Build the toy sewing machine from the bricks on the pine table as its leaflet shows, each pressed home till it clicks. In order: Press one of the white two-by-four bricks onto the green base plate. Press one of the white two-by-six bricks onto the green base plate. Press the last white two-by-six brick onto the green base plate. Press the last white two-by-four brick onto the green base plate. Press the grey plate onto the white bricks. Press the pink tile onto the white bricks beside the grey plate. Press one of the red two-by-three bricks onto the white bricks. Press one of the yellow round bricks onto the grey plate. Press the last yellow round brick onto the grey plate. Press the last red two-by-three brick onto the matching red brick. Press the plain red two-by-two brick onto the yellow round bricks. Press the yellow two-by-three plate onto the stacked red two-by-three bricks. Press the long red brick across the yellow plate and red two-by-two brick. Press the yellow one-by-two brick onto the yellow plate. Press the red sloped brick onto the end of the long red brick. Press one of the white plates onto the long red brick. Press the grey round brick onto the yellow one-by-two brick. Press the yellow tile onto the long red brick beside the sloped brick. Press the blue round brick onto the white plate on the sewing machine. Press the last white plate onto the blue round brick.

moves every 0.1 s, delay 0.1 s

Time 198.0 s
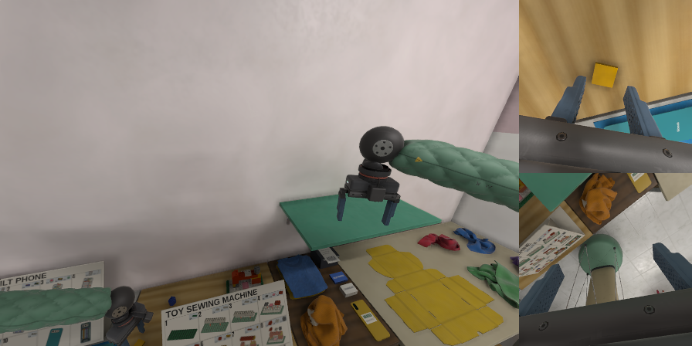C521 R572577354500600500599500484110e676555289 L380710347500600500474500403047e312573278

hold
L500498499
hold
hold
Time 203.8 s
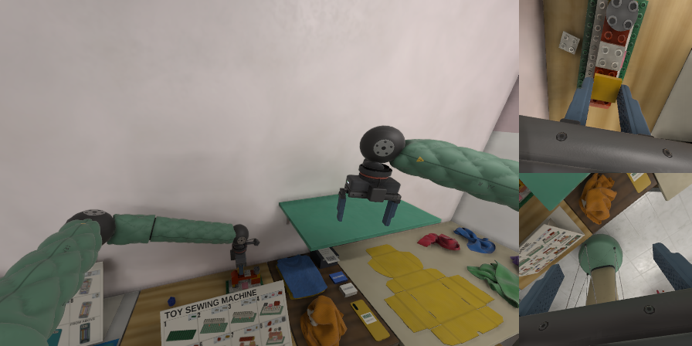C521 R571577353500600500599500484110e675554289 L475690406500600500520500402030e371586352

L500507500500499500500
L500509499
L500508499
L499505499
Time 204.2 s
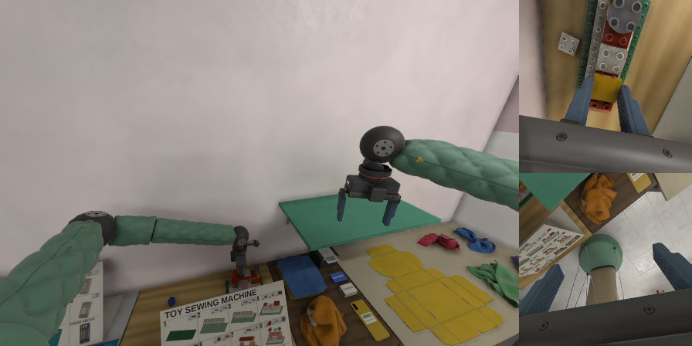C521 R571577353500600500599500484110e675554289 L475692407500600500521500402030e372587352

L498502498
L498502498
L499502498
L500502499
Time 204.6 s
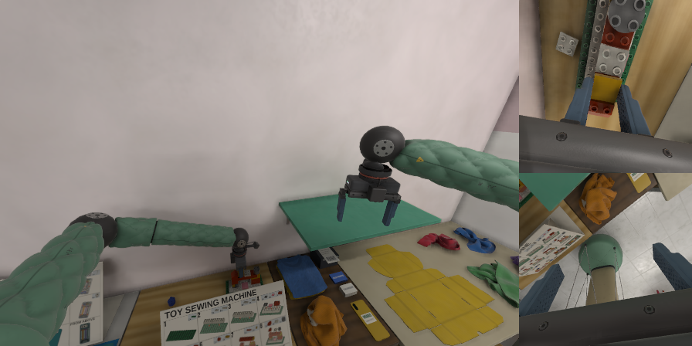C521 R571577353500600500599500484110e675554289 L475695407500600500521500402030e372588352

L500502500
L500503499
L499505499
L499507499
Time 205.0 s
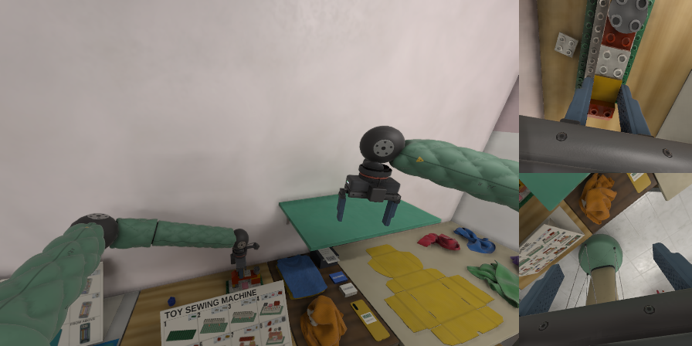C521 R571577353500600500599500484110e675554289 L475696407500600500521500402030e372589352

L499509499
hold
hold
hold
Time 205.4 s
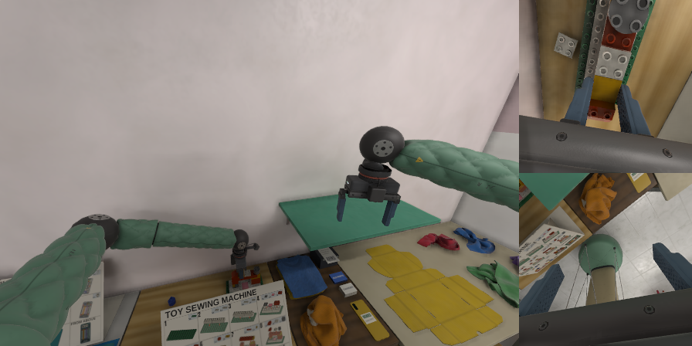C521 R571577353500600500599500484110e675555290 L475697408500600500521500402030e373590353

L499503499
L499499499
hold
L499498498500500500510
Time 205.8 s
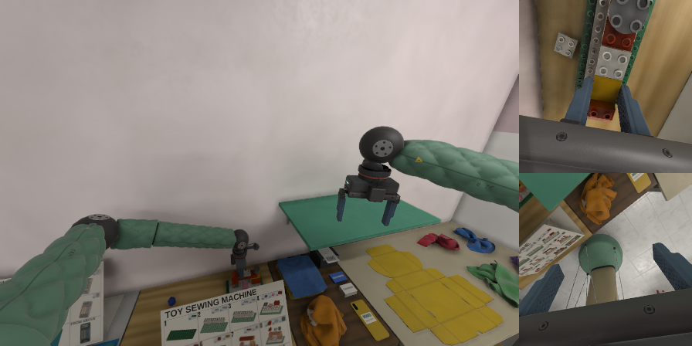C521 R571578353500600500599500484110e674555289 L475697407500600500521500402030e373590353

L499498498500500500506
hold
hold
L500497499
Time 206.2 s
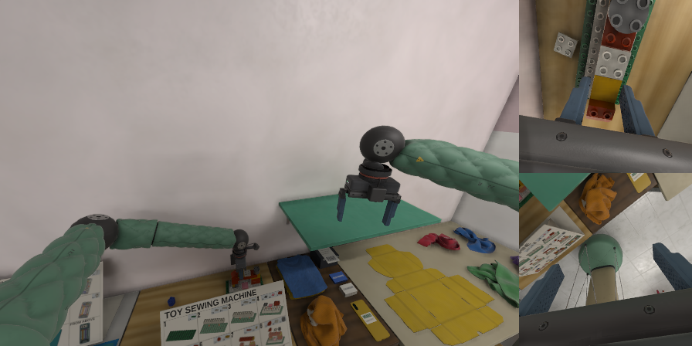C521 R571577353500600500599500484110e675554289 L475697406500600500521500402036e372590352

L500491499
L499485499e504493504
L493481498
L486481496500500500511
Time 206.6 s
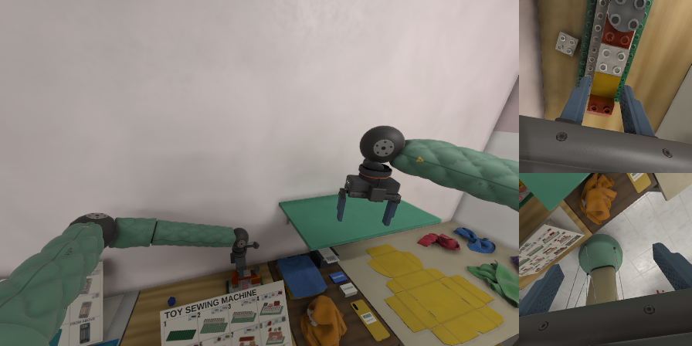C521 R571577353500600500599500484110e675554289 L475694407500600500521500402036e372587352

L471489492500499500500
L457499489500498500500
L448506487500498500500e469499478
L446506486500498500500e469499476
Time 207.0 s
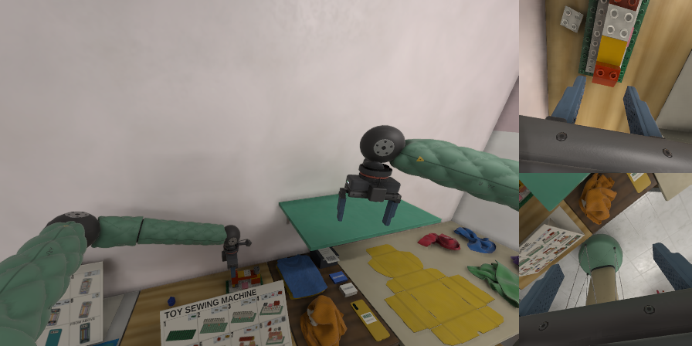C521 R571577353500600500599500484110e674554289 L463689404499600500523500403047e361584346

L443506486500498500500e467497473
L445506485500498500500
L446505486500498500500
L445505486500498500500
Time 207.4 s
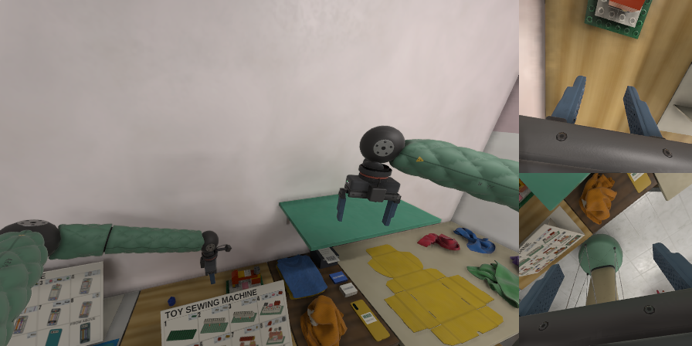C521 R571577353500600500599500484110e675554289 L440692398500600500525500403047e346582333

L445505486500498500500e475496472
L445505486500498500500e477496472
L446505486500498500500e479495473
L447506486500498501500
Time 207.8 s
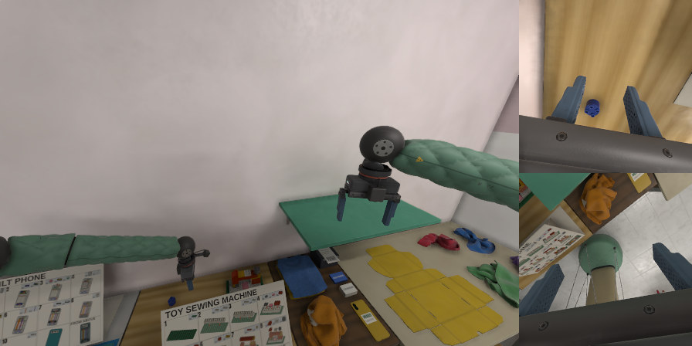C521 R571577353500600500599500484110e675554289 L416695392500600500528500404047e332580318

L456507489500498501500
L465511490
L482518494500499500500
L494524498
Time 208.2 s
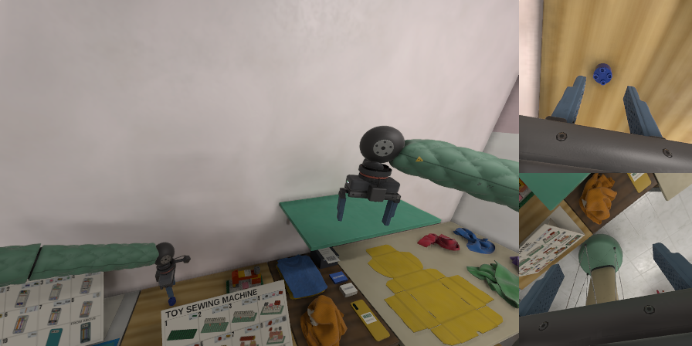C521 R571577353500600500599500484110e676555289 L396700388500600500531500405047e325579306

L500523500
L501517499
L501508498
L500501498
